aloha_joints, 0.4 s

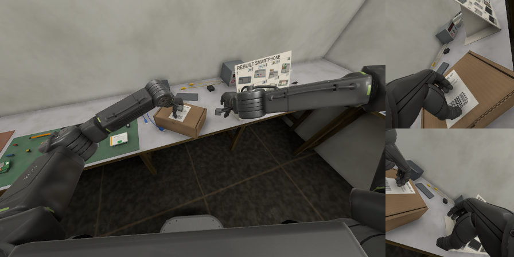R joints 118 48 -126 129 39 -64 99, 522 -159 173, 26 0 -97, 97 0 26, 49, tips 13 9 105, 17 71 105, 4 71 105, -10 72 102, -23 73 92. L joints 65 27 -67 93 47 -71 36, 589 41 96, 0 0 -100, -91 42 0, 40, tips 13 -13 105, 17 -65 106, 3 -66 106, -11 -66 102, -23 -68 92. Torso joints 675. Base. Camera 130 -5 539, 63 -4 -78, -6 -100 0
[1.141, 0.477, -1.171, 1.628, 0.826, -1.232, 0.624, 0.50, 0.013, -0.013, 0.105, 0.017, -0.065, 0.106, 0.003, -0.066, 0.106, -0.011, -0.066, 0.102, -0.023, -0.068, 0.092, 2.064, 0.840, -2.192, 2.244, 0.683, -1.115, 1.720, 0.61, 0.013, 0.009, 0.105, 0.017, 0.071, 0.105, 0.004, 0.071, 0.105, -0.010, 0.072, 0.102, -0.023, 0.073, 0.092, 0.675, 0.000, 0.000, 0.000]

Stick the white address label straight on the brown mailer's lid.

[1.136, 0.474, -1.174, 1.622, 0.821, -1.226, 0.623, 0.50, 0.013, -0.013, 0.105, 0.018, -0.066, 0.105, 0.004, -0.066, 0.105, -0.011, -0.066, 0.102, -0.023, -0.068, 0.092, 2.064, 0.840, -2.192, 2.243, 0.683, -1.114, 1.719, 0.62, 0.013, 0.008, 0.105, 0.017, 0.071, 0.106, 0.004, 0.071, 0.105, -0.010, 0.072, 0.102, -0.023, 0.073, 0.092, 0.675, 0.000, 0.000, 0.000]
